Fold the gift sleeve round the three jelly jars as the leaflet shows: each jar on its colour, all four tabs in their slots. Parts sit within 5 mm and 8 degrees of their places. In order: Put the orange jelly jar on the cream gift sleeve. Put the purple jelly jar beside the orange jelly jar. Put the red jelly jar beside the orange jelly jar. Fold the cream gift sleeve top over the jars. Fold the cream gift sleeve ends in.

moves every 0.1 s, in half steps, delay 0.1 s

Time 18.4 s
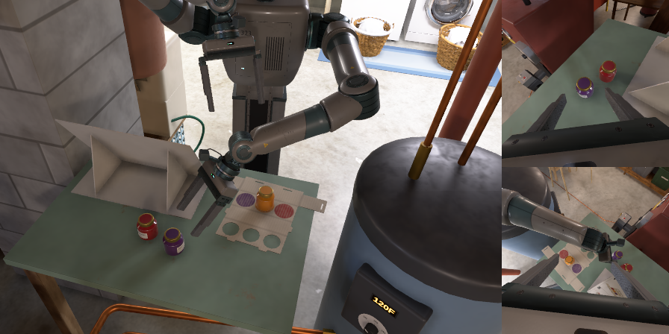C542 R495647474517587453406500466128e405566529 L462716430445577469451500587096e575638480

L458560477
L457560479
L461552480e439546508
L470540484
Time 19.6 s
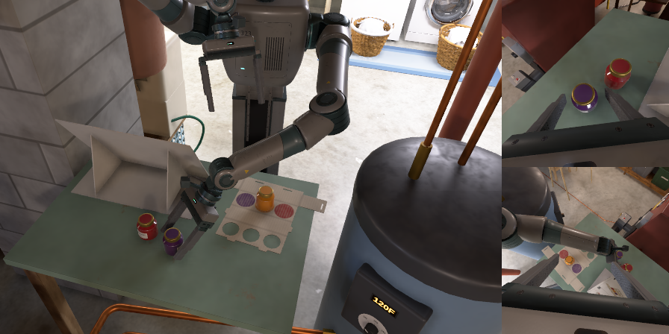C542 R495648474517587453406500466128e405566529 L450733424445577469451500587096e559653482

L501496503500500500460
L503498503500500500482
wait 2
L503494503
L503480503
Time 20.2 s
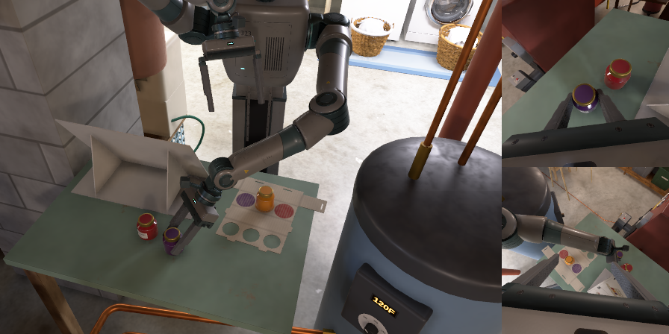C542 R495648474517587453406500466128e405566529 L450733424445577469451500587056e559653482

L503462503
L502444501
L503440503
L503444503
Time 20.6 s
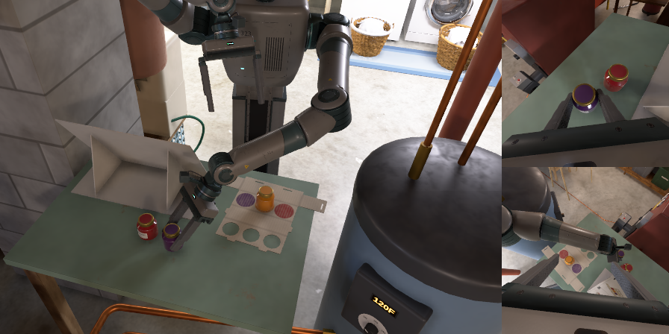C542 R495648474517587453406500466128e405566529 L450726424445577469451500587056e560648481

L503456503
L501472503
hold
L503494503
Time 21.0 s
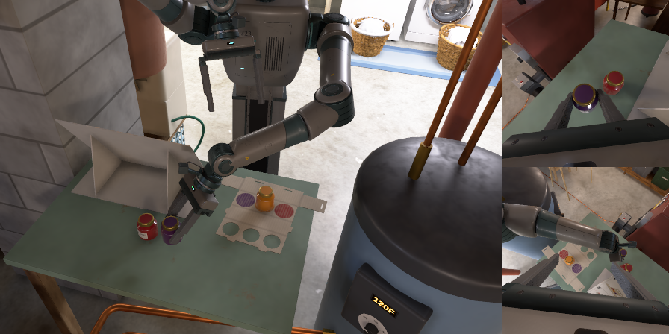C542 R495648474517587453406500466128e405566529 L450721424445577469451500587056e561645481

hold
hold
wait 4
R503496503 L503492503e496496500
R503486503e501490494 L503482503e497484501
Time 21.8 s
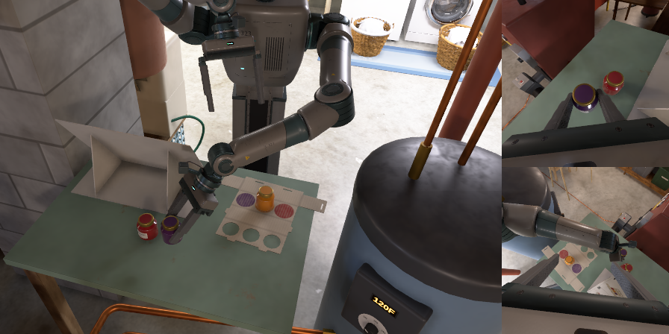C542 R495647474517587453406500466128e405566529 L450721424445577469451500587056e561645481

R503470503e501474494 L503468503e497472501
R503454503e501460494 L503452503e497460501
R503440503e499450497 L503438503e500450500
R503432503e498448499 L503430503e500444500
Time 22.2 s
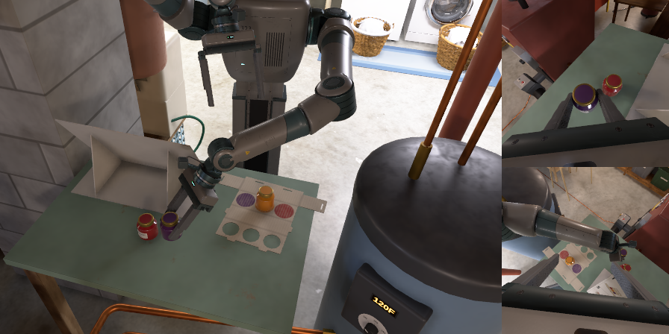C542 R495641474517587453406500466128e405560529 L450714424445577469451500587056e561638481

R504436502e499450497 L503434503e500448500
R504442502e500452496 L503440503e498452499
R502448501e501454494 L503446503e497454501
R503448503e501452494 L503448503e497456501
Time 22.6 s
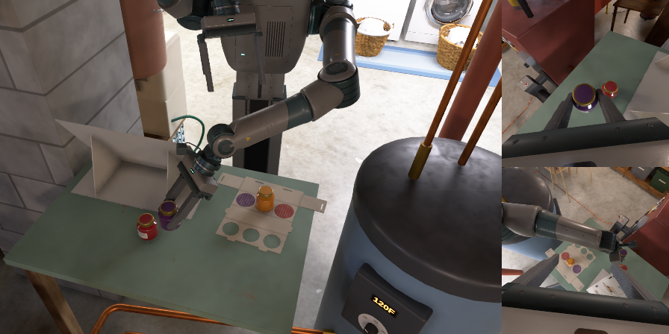C542 R495631474517587453406500466128e405553529 L450704424445577469451500587056e561630481

R503444503e500450496 L503444503e497452501
R503444503e500450496 L503442503e497452501
R503446503e501452494 L503444503e497452501
R503450503e501452494 L503446503e497456501
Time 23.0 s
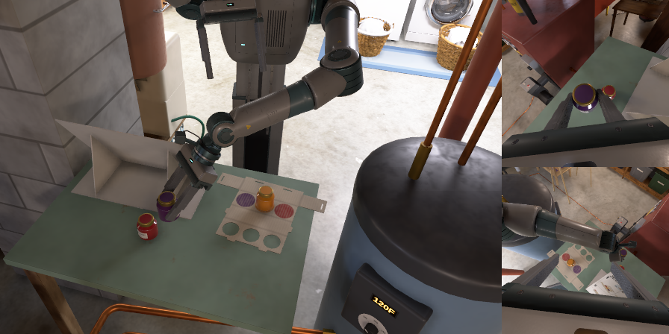C542 R495622474517587453406500466128e404543529 L450695424445577469451500587056e561621481

R503456503e501454492 L503454503e496460500
R503468503e502464490 L503466503e496470500
hold
hold
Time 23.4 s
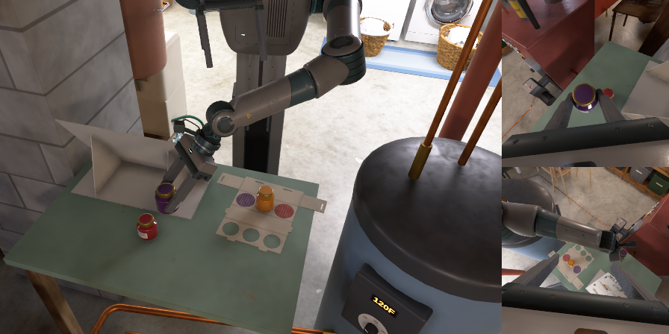C542 R495615474517587453406500466128e405534529 L450688424445577469451500587056e561612481

hold
hold
hold
hold
L515506524499504502500
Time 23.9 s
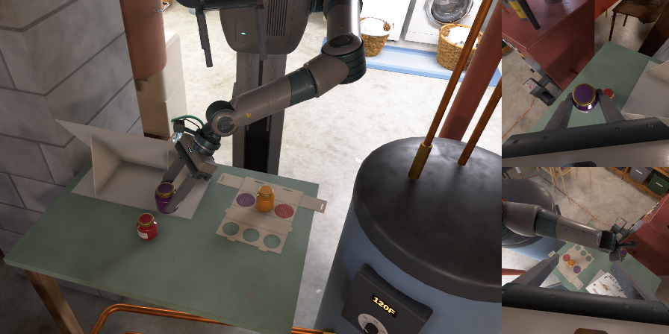C542 R494615474517587453406500466128e405534529 L450688424445577469451500587056e561612481

L530518546499512502500
L547532571500520500500
L558540590500524500500
L566546602502528501500
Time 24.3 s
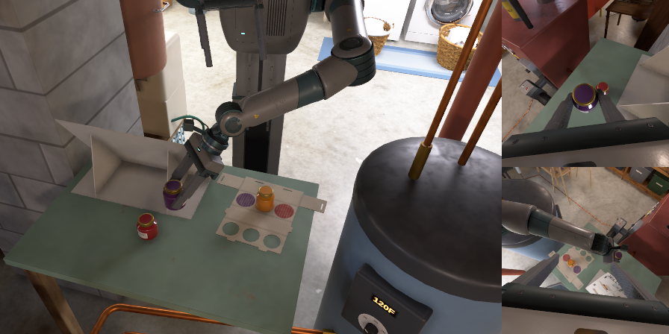C542 R494615474517587453406500466128e405534529 L455692431442577473457500590056e567613480

L566548606502528501500e582522504
L568548607502530501500e576518506
L569550605500530500500e573522509
L572552603500530500500e570510510
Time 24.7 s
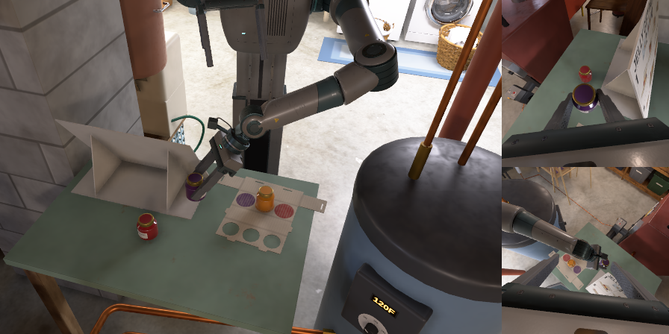C542 R495615474517587453406500466128e405534529 L466701449438577483473500596056e582616481

L576552600501530498500e540460503
Re502504496 L578548590500530500500e495404496
R501498503 L582546581501528498500e455376493
L581540563501522498500e435376493
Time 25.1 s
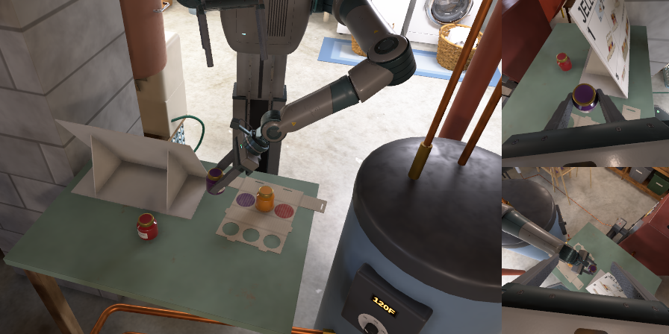C542 R495615474517587453406500466128e405534529 L478710465436576494491501600056e590612482

L578534546501518498500e437410498
L573530537501516498500e467446500
L570534536501516498500e502492501
L564550533501516498500e526532501
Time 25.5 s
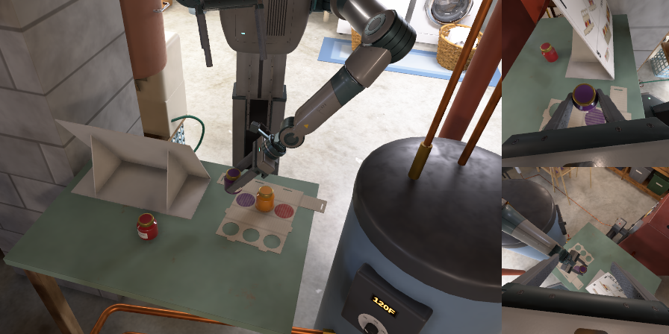C542 R494615474517587453406500466128e405534529 L493718473436577502503500600056e586597481

L556562527500512500500e526550501
L535562516500508500500e520558500
L516556507
L503542503
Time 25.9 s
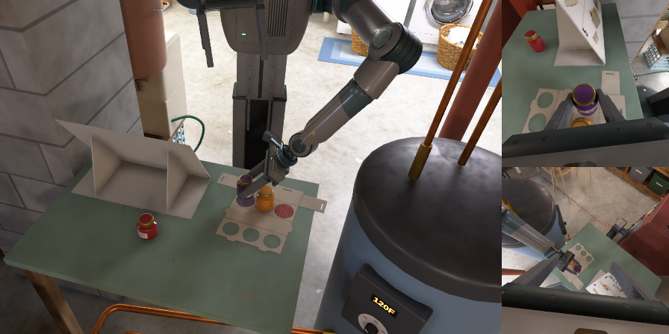C542 R495615474517587453406500466128e405534529 L500727476436577506509500600056e590604482

L499532502
L499516502
hold
hold
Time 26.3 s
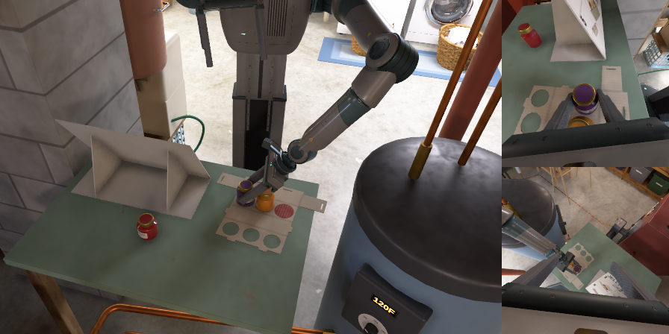C542 R495615474517587453406500466128e405534529 L500733476437577506509500600056e590611482

hold
hold
R488516488502500501468 L501500503500500500518
R474536471505500502500 L504496502
R456560452508502501500 L517478501
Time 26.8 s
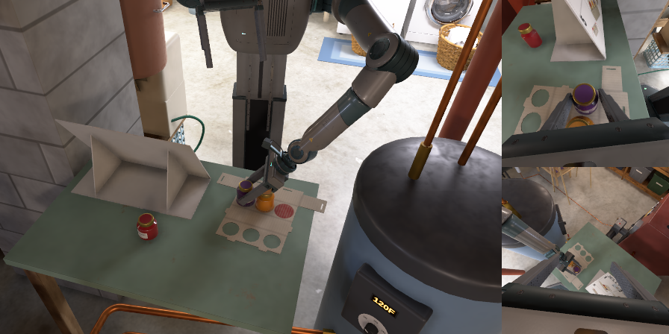C542 R493618472517587454406500466097e403536527 L500733476436577506509500600074e590611482

R446574440510502502500e472558459 L531454499
R438584433512502503500e471564458 L547426497e546432510
R438586433512502503500e474566460 L558408498500498500500e561418516
R437588435512504503500e476568461 L564406494501490498500e569420522
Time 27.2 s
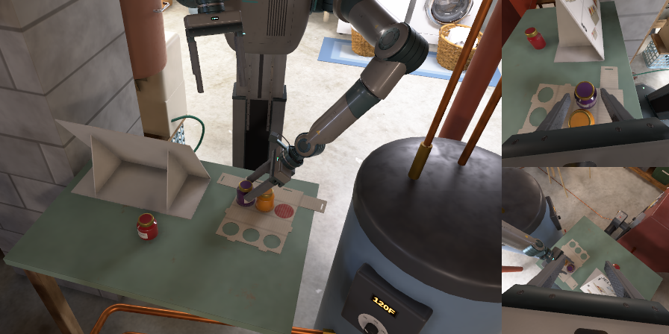C542 R484630462515590459406501467096e400544523 L505724475436577506509500600074e595604482

R436590438512506503500e480568462 L564418489501480498500
R433594444512508503500e481568465 L560440483503468497500
R431598449510510502500e484568467 L557460480503460497500
R430602455510512502500e485566469 L556474477503456497500
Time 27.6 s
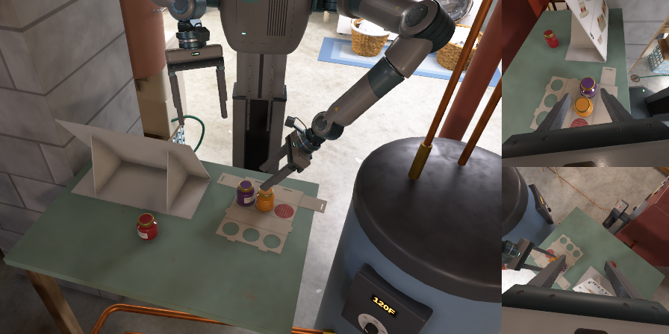C542 R473646451513593466405502470096e396555516 L516711473437578498495499600074e608592487

R429604462510514502500e481578469 L557480480503456497500
R430606471510514502500e476590471 L557482480503456497500
R429606477510516502500 L557482480504456495500
R429608483510518502500 L557482480504456495500
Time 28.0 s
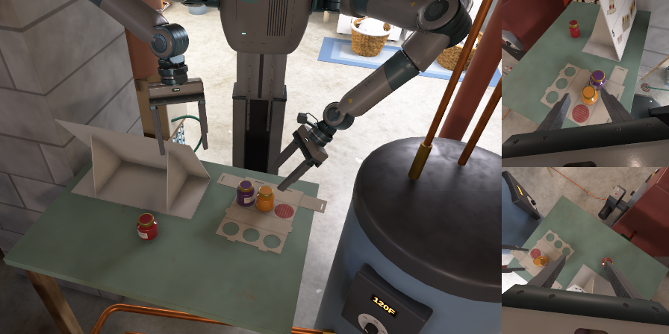C542 R459667443509596473402503479096e390572511 L527708468442579482466497594074e622590493

R428610490510520502500e479590484 L557482480504456495500
R428610494510522502500e480590487 L557484480503454497500
R429610497509524504500 L557484480502454496500e550520529
R431610497509524504500 L559482481502454496500e554524531
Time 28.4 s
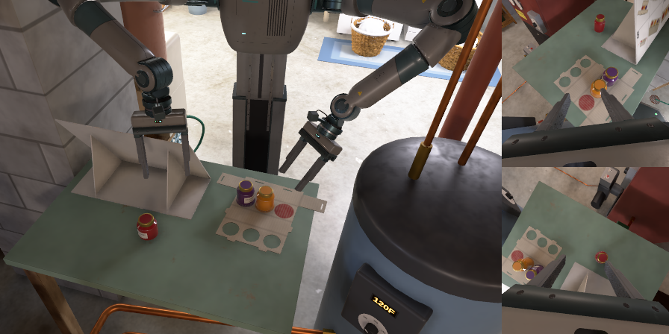C542 R447686441504598478400502492096e386586509 L537705464451581468442496581074e631591499

R433608498509522504500e494578489 L560484483504456495500e553530533
R439598499508520501500e491584491 L561482481503456497500e551534534
R445588500508518501500e494578495 L560484483503456497500e545536531
R456570500505514502500 L560482483502456496500e540534529
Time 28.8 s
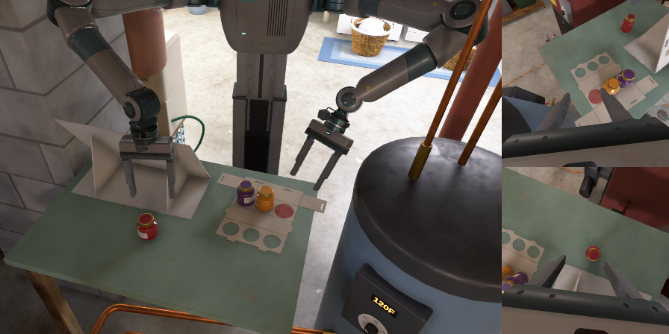C542 R436705441500599484400501504096e385599508 L548702461462583459422496562074e640596505

R467552500504510502500 L560482483504456495500e532534526
R481528503502506501500 L563484482504454495500e524526520
L562484484503454497500e514514513
R499500502 L561482486502454496500
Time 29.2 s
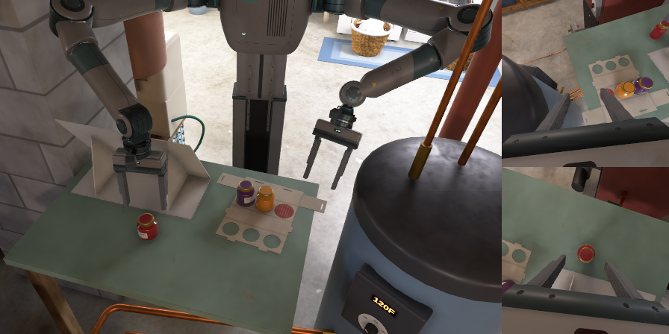C542 R431711440499599486400500509096e384603508 L558699457477585452408496539074e646601509

L559482485502456496500
L562482484502456495500
L560482483502456495500
L552484486504460495500
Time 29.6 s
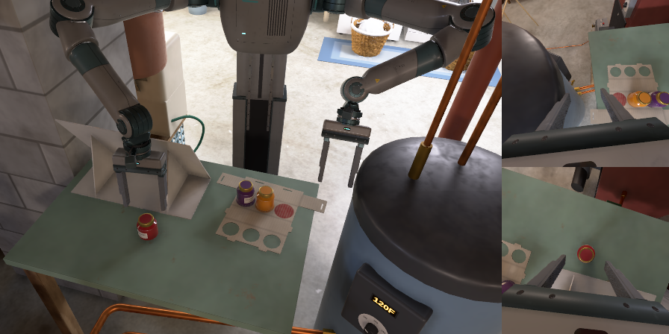C542 R431712440499599486400500509096e385603508 L568697455491586450401498514072e647600510

L546486490502466496500
L544486494
L544488496497486492500
hold
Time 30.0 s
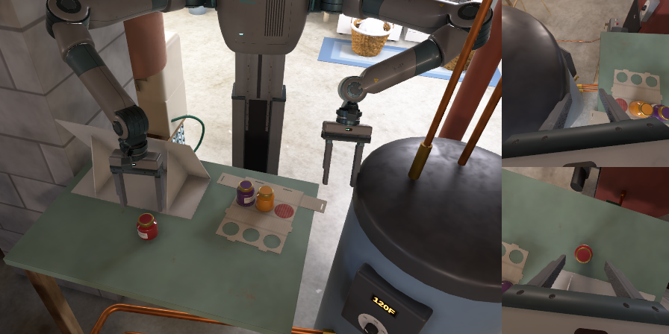C542 R430712440499599486400501510096e384603508 L569696453494587452400495502067e647600510

R511494505499500502500
hold
R505496504
L543490497495488487500
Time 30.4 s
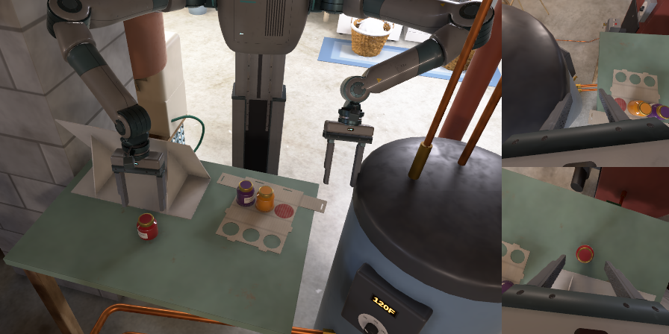C542 R430712440499599486400500509096e385603508 L569696453493587452400493504066e648600511

hold
hold
hold
hold
hold
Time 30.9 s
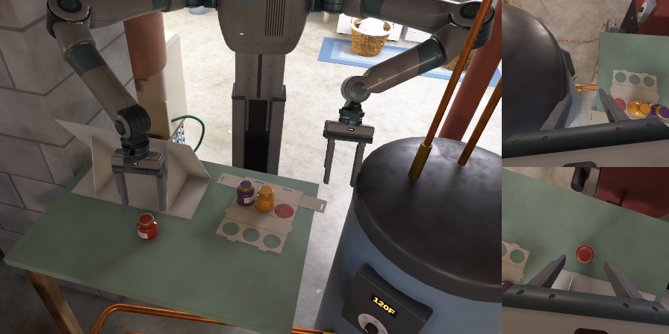C542 R430712440499599486400500509096e385603508 L569696453492587452400493503065e648600512

hold
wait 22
L523492508
L499494517
L468502536496490485500
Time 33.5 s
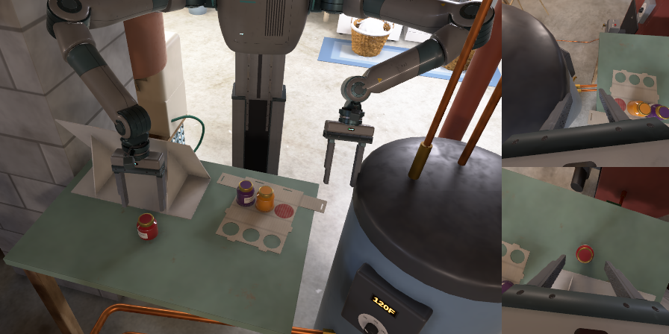C542 R431712440499599486400500509096e385603508 L568696453493587451400493503069e647600510

L444512556499496488500
L443536573500506491500
L464558580502514495500e472544474
Re508504493 L492574586503518497500e502552501
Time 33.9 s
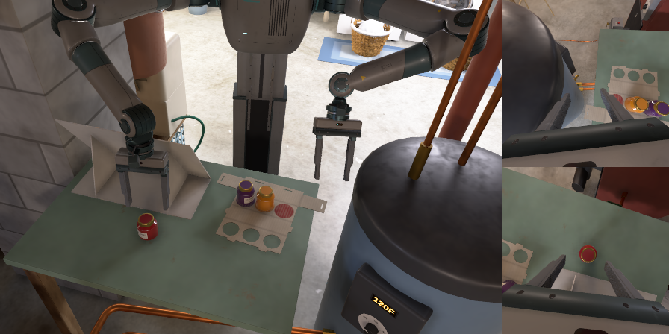C542 R433711441499599486400500509096e385603508 L563698461498587450400498501074e640603504

L510576586503520499500e529566524
L519572581503520499500e536580536
L518560572503518499500
L513546559502514501500
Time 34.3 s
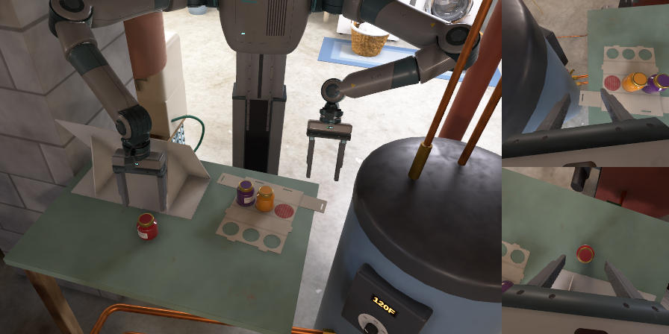C542 R431712440499599486400500509096e385603508 L562711475494588452401500513074e642614506

L508532545502510501500
L503516528502506501500
L501506513
hold
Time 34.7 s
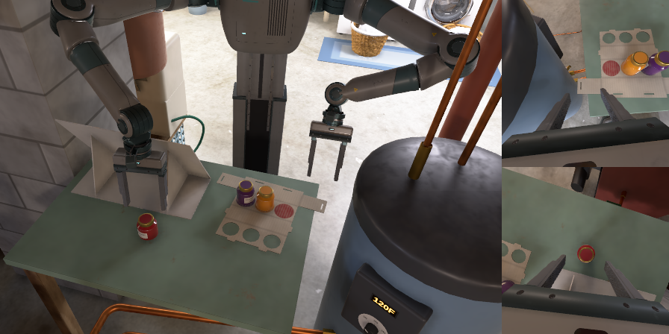C542 R431712441499599486400500509096e385603508 L564718483490588454402500520074e646621510

hold
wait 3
L499498502
L497498501
hold
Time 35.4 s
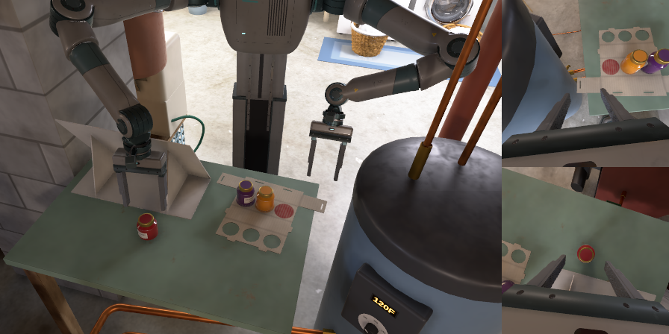C542 R431712441499599486400500509096e385603508 L564718484490588454402499520074e646621510

hold
hold
R500518500
R500542496
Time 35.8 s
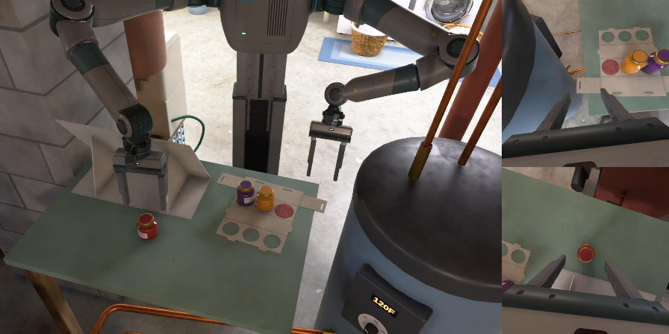C542 R431712440499599486400500509096e385603508 L563718484490588454402499520074e646621510

R500568491
R499578488
R498576490
R497568492
